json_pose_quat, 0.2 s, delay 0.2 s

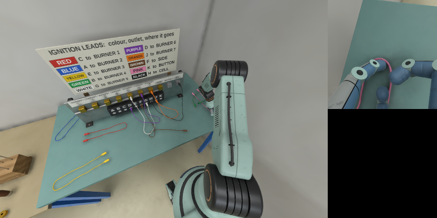R 372 -408 834, -37 -39 -84, 17 86 -48, 10, tips 0 -1 147, 16 10 109, -17 10 108. Base. Camera 40 182 1547, 57 -24 -78, -38 -92 0
{"arm": {"position": [0.372, -0.408, 0.834], "rotation": [0.165, -0.131, -0.950, 0.229], "gripper": 0.010, "thumb": [0.000, -0.001, 0.147], "index": [0.016, 0.010, 0.109], "middle": [-0.017, 0.010, 0.108]}, "base": [0.000, 0.000, 0.000]}

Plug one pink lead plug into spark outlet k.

{"arm": {"position": [0.323, -0.380, 0.829], "rotation": [0.193, -0.245, -0.929, 0.201], "gripper": 0.011, "thumb": [0.000, 0.002, 0.145], "index": [0.017, 0.010, 0.109], "middle": [-0.017, 0.010, 0.109]}}
